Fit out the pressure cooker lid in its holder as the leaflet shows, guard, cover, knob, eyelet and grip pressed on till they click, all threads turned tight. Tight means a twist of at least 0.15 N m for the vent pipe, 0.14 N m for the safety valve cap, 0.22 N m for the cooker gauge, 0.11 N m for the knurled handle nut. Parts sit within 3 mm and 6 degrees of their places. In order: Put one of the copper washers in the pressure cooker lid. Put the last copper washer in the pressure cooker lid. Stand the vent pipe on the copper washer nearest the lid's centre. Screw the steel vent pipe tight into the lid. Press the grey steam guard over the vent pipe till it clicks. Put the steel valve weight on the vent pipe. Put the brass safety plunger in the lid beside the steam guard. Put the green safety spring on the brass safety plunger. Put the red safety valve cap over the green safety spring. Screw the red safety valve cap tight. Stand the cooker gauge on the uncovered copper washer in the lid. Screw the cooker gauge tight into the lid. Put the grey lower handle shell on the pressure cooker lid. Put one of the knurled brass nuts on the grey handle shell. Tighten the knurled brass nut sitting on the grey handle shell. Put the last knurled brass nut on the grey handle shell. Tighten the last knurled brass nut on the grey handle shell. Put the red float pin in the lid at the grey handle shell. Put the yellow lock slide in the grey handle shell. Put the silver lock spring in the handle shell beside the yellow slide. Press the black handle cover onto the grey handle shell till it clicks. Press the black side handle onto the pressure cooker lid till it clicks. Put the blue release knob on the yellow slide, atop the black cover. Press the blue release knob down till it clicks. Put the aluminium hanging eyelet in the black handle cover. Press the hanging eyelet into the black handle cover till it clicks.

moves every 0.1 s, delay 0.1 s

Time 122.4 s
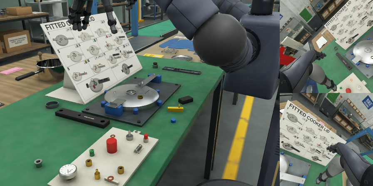C523 R500525549500600500418500557096t515488623i521606624m504606625r487607622l472604602e581508579 L473528429500600500582500443096t515512623i521394624m504394625r487393622l472396602e539525370

hold
R500498500 L500498500
R500493500e500493500 L500493500e500493500
R501486500e500486501 L500486500e500486500
R501480500e500481500 L501480500e500480500
R501476500e500478498 L501475500e500477501
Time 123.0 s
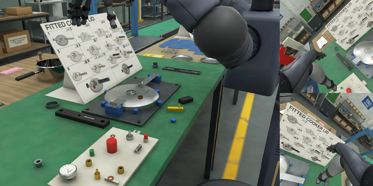C523 R500521549500600500418500557096t515488623i521606624m504606625r487607622l472604602e581505579 L473523429500600500582500443096t515512623i521394624m504394625r487393622l472396602e539522370

R500476500e500478498 L500476500e500477501
R500478500e500479499 L500478501e500478501
R500481500e500480500 L500481501e500481500
R500481500e500481501 L500481500e500482500
R500480500e500481501 L501480500e500481500
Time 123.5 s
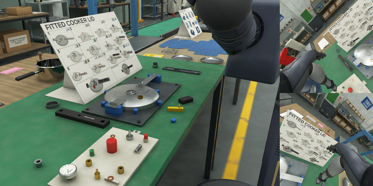C523 R500508549500600500418500557096t515488623i521606624m504606625r487607622l472604602e581493578 L473511429500600500582500443096t515512623i521394624m504394625r487393622l472396602e539509370

R500479500e500479500 L501479500e500479500
R501479500e500479500 L500479500e500479500
R501479500e500479500 L500479500e500479500
R500480500e500480500 L500480500e500480500
R500481501e500480500 L500481500e500481500
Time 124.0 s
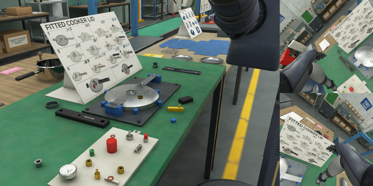C523 R500497549500600500418500557096t515488623i521606624m504606625r487607622l472604602e581481578 L473499429500600500582500443096t515512623i521394624m504394625r487393622l472396602e539498370

R500483500e500482501 L500483500e500483499
R500487500e500484503 L500487501e499486498
R500494500 L501494501
hold
hold
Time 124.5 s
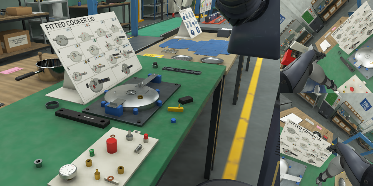C523 R500490549500600500418500557096t515488623i521606624m504606625r487607622l472604602e581473579 L473493429500600500582500443096t515512623i521394624m504394625r487393622l472396602e539490370

hold
R501499500
hold
L500499500i499500500m500504500
Li498500500m500524497r500516501l500505502
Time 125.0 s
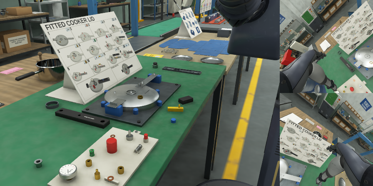C523 R500490549500600500418500557096t515488623i521606624m504606625r487607622l472604602e581473579 L473493429500600500582500443096t515512623i521394624m504394625r487393622l472396602e539490370

Li496500500m501550480r500543492l502529507
Li495500500m502555456r502562465l506558491
Lm502534457r503548448l507558463
Lm501512474l505532455
Lm500503492l501507470
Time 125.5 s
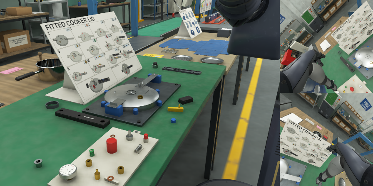C523 R500490549500600500418500557096t515488623i521606624m504606625r487607622l472604602e581473579 L473493429500600500582500443072t515512623i516395624m506454586r489457589l478454593e539490370

Lm500501495r500500495l500500490
R501500501 L500500500t500498501i500502501r500499495l500500494
R507504506 L501509499500501500500t500490501i500511501r500499496
R516509512 L502521499500503500500t500488501i500512501
R525515520 L503534500500505500500t500487501i500512496e511515491
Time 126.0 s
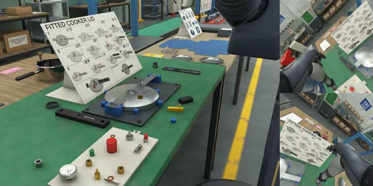C523 R502492551500600500418500557096t515488623i521606624m504606625r487607622l472604602e582473581 L473496429500600500581500442063t515508624i515404626m506456575r490460566l478461560e539492369

R532519525 L503543500500506500500i500510489e524506488
R537521529 L504548498500507500500i501512483
R539522530 L504551498500507500500t500499497i501510486
R539523529 L504553498500507500500t500495493i501510492
R537523529 L503554497500507500500t500490486i501510498
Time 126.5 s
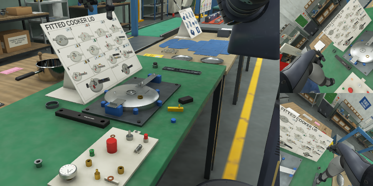C523 R521503566499600500418499557096t515488623i521606624m504606625r487607622l472604602e597481599 L475521428500600500573500432041t515496624i516423608m506456575r490460566l478461559e549497364

R537523530 L502553497500507500500t500489484i500505500e513498497
R538523530 L503553498500507500500t500490488i500504501e508496499
R539523530 L504553498500507500500t501491494i500502500e503501499
R538523530 L504552498500507500500t501490498e499505499
R538523529 L503552498500507501500t501498499i501505498m500500499
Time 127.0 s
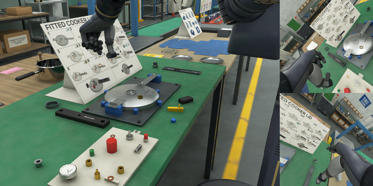C523 R541516583500600500418500557096t515488623i521606624m504606625r487607622l472604602e622493612 L476551427500600500563500422020t516479607i517432608m506456575r490460566l478461559e555497362

R538523529 L502553497500507501500t500505500i500501500
R538523530 L503553497500507500500t501498500
R538523530 L503552498500507500500m500500501
R538523530 L503551498499507500500t500497500
R538523529 L503551498499507500500t500498499i501503499
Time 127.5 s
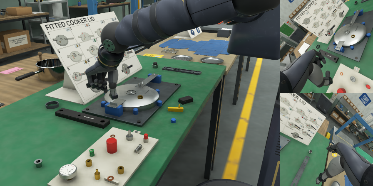C523 R560528598500600500418500557096t515488623i521606624m504606625r487607622l472604602e652505615 L478578426500600501553500415016t517476607i517433608m506456574r490460566l478461559e550502363

R538523529 L503547498500506501500t500501500i500499500
R538523530 L502540498500505501500t500498500i500499500
R538523529 L501531498500504500500
R538523529 L501523499t500499500
R534521527 L501513500500501500500
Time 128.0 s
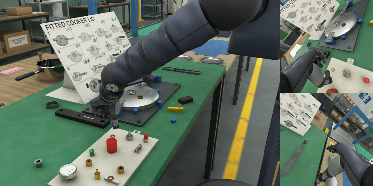C523 R583542617500600500418500557096t515488623i521606624m504606625r487607622l472604602e680512604 L479603425500600500543500410014t517474606i517432608m506456575r490460566l478461559e540508366

R529518523e525504481
R521516516e517504486
R513514511e510502491
R507509506e506500496
Re502500499
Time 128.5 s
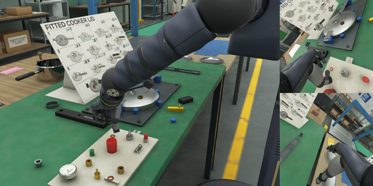C523 R595552627500600500418500557096t515488623i521606624m504606625r487607622l472604602e693514595 L479605425500600500543500410014t517474606i517432608m506456575r490460566l478461559e539510366

R500500500
hold
L500500500
L500505500
L500513500
L500516500
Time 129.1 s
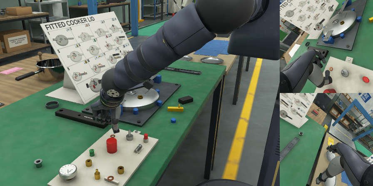C523 R595552627500600500418500557096t515488623i521606624m504606625r487607622l472604602e693514594 L479606425500600500542500409014t517474606i517432608m506456575r490460566l478461559e538510366

L500516499
L500514499
L500510499
L501505500
hold
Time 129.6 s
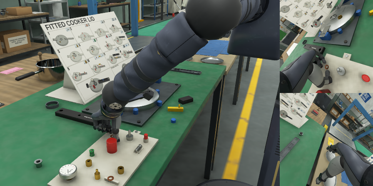C523 R595552627500600500418500557096t515488623i521606624m504606625r487607622l472604602e693514594 L479614425500600500543500410014t517474606i518433607m506456575r490460566l478461559e534513368

hold
Lt500495500i500504501
hold
Li500504501
Li500504500
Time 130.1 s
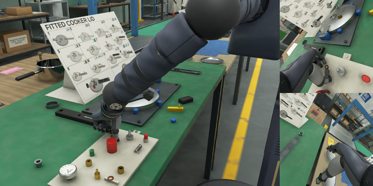C523 R595552627500600500418500557096t515488623i521606624m504606625r487607622l472604602e693514594 L479614425500600500543500409009t517470606i518436607m506456575r490460566l478461559e534513368

Lt500499500i500505500
Lt500498500
Lt500497500i500504501
Lt500497500i500504501
Lt500497500i500504500
Lt501500499i500501499m500500499
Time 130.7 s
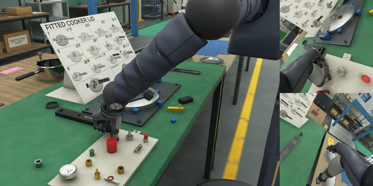C523 R595552627500600500418500557096t515488623i521606624m504606625r487607622l472604602e693514594 L479614425500600500543500409003t517467607i518441608m506456575r490460566l478461559e534513368

Lt501497498i501503498m500500497r500500498l501500498
Lt501495497i501504497r500500497
Lm500500497r500500497l501499497
Li501505498m500500497r500500497
Lm500500497r500500497l501500498
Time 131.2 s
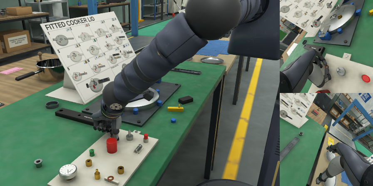C523 R595552627500600500418500557096t515488623i521606624m504606625r487607622l472604602e693514594 L479614425500600500543500409003t518467606i519441607m506456571r490460563l479460557e534513368

Lm500500497r500500497l500500498
Lm500500497r500500497l500500498
hold
L501500500m500500497r500499497l500499498
L501497500
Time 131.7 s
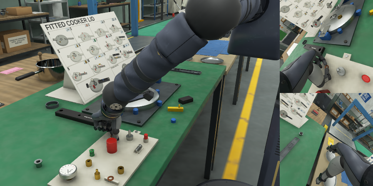C523 R595552627500600500418500557096t515488623i521606624m504606625r487607622l472604602e693514594 L479614425500600500543500410003t518467606i519441607m506456567r490460559l479460554e534513368

L500493500m500500497l500499498
L500491500
L500489500m500499498r499499499l500499499
L500486500
L501481503
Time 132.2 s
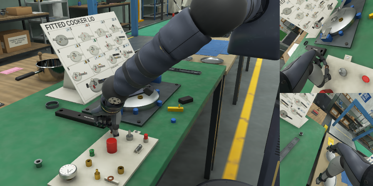C523 R595552627500600500418500557096t515488623i521606624m504606625r487607622l472604602e693514594 L479610425500600500543500410003t518467606i519441608m506456563r490459557l478459551e536511367

L502478509r500498499
L504479519
L506483530
L508491539
L509497545
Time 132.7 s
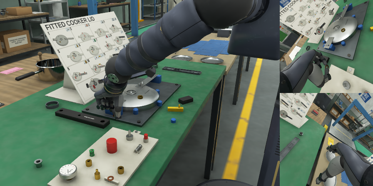C523 R595552627500600500418500557096t515488623i521606624m504606625r487607622l472604602e693514594 L481599435500600500543500410003t518467606i519441608m506455563r490457556l478458551e538507367

L509499547
L509499546
L509500545
L509500546
L509499546
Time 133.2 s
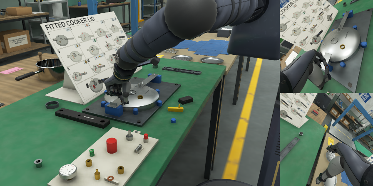C523 R595552627500600500418500557096t515488623i521606624m504606625r487607622l472604602e693514594 L486599461500600500542500409003t518467606i519441608m506455563r490457556l478458551e526513373

L509499546
L509500544e474518527
L509500541e475514529
L507500535e480513526
L506502528
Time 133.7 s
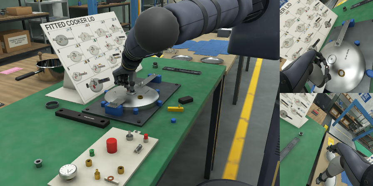C523 R595552627500600500418500557096t515488623i521606624m504606625r487607622l472604602e693514594 L490599485500600500542500409003t518467606i519441608m506455563r490457556l478458551e511523387

L504505519
L503505512
L501503505
hold
hold
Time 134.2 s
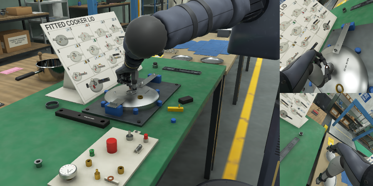C523 R595552627500600500418500557096t515488623i521606624m504606625r487607622l472604602e693514594 L492601493500600500543500410003t518467606i519441608m506455563r490457556l478458551e506528394

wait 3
L500501499
L500503499
L500504500
hold
hold
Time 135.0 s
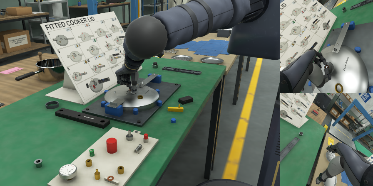C523 R595552627500600500418500557096t515488623i521606624m504606625r487607622l472604602e693514594 L492602493500600500543500410003t518467606i519441608m506455563r490457556l478458551e506529394

hold
L500501500
L500503500
L500504500
L500504500
hold
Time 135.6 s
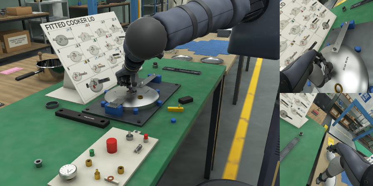C523 R595552627500600500418500557096t515488623i521606624m504606625r487607622l472604602e693514594 L492603493500600500543500410003t518467606i519441608m506455563r490457556l478458551e506529395

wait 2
L500501500
L500502500t500496498i500504498
Lt500499499i500501499
Lt500501500i500499500
Lt500503500i500498500
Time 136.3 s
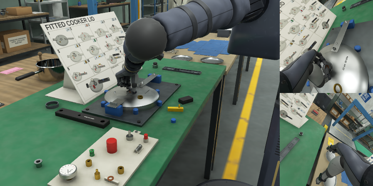C523 R595552627500600500418500557096t515488623i521606624m504606625r487607622l472604602e693514594 L492604493500600500543500410004t517467606i518441608m506455563r490457556l478458551e506530395

Lt500504501i500496500
Lt500503500i499495500m500501504r500502504l500502502
Lm500501506r500501504l501502503
Lm500500506
L500500500t500501500i499497501m500500504r500500502l501501502
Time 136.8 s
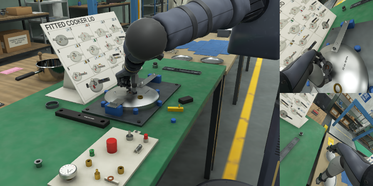C523 R595552627500600500418500557096t515488623i521606624m504606625r487607622l472604602e693514594 L492604493500600500543500410008t517470606i518438607m506456566r490458559l478460553e506530395

Lr500500502l500500502
Li500496501
Lt500502501r500501501
hold
L500499501i499496502
L500489499500501500500
L499479494500503501500t500504501i499493502m500500501r500500501l500500501
